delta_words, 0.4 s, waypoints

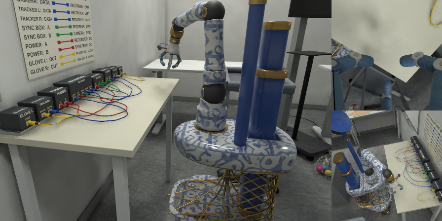R 17 252 1422, -22 97 13, 3 -13 99, 50, tips 0 -33 134, 29 16 134, -29 17 134. Base. Camera 1156, 0 35 94, 100 -1 0

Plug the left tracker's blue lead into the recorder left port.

done
